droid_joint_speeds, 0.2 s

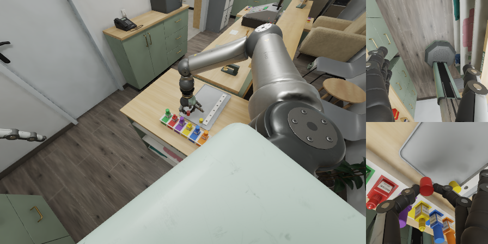R joints 96 57 -121 102 -67 -3 -111, 472 -373 947, -4 -6 -100, -41 -91 7, 18, tips 0 -20 144, 23 91 139, 0 16 146, -23 90 139. L joints 144 40 -133 110 -74 35 -121, 491 268 1254, 0 0 -100, 0 -100 0, 126, tips 0 76 145, 23 -74 147, 0 -74 147, -23 -74 147. Torso joints 865. Base. Head -38 57. Camera 110 -45 1578, 43 -33 -84, -62 -79 0

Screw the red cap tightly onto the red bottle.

[0.28, -0.26, 0.07, 0.26, -0.18, 0.05, -1.25, 0.97, 0.000, 0.000, 0.000, 0.000, -0.007, 0.005, 0.000, 0.000, 0.000, 0.000, -0.016, 0.011, 0.00, 0.00, 0.00, 0.01, 0.00, 0.00, 0.01, 0.00, 0.000, 0.000, 0.000, 0.000, 0.000, 0.000, 0.000, 0.000, 0.000, 0.000, 0.000, 0.000, 0.000, 0.000, 0.000, 0.00, 0.00, 0.00]
